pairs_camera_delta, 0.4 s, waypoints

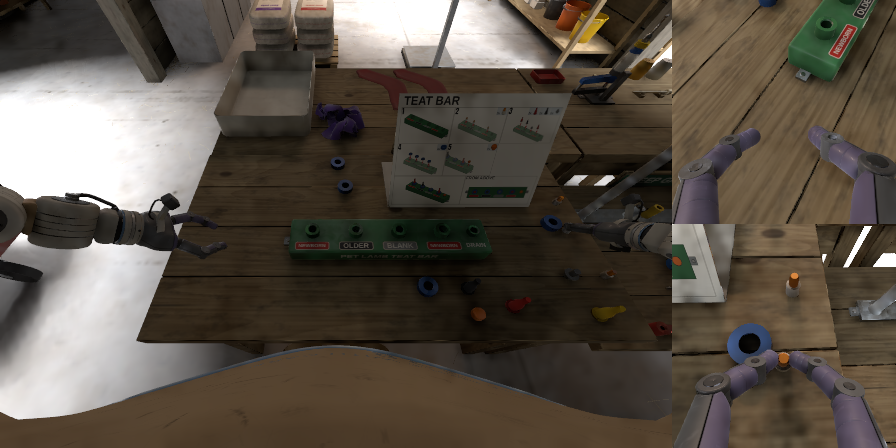R 648 6 675, 5 -12 99, 100 6 -4, 9, tips 0 -13 147, 0 12 148. L -273 26 565, 54 12 83, 55 70 -46, 45, tips 0 31 146, 0 -30 147. Base. Head 0 57. Camera 604, 0 -54 -84

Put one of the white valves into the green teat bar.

R: position x=+0 y=-9 z=-13 grip=-9 thumb thumb_x=+0 thumb_y=+3 thumb_z=-2 index index_x=+0 index_y=-6 index_z=-3 | L: position x=+0 y=+0 z=+0 grip=+1 thumb thumb_x=+0 thumb_y=+1 thumb_z=+0 index index_x=+0 index_y=+0 index_z=+1 | base forward=+0 left=+0 turn_left=+0.0 | head pan=-0.1 tilt=-0.1
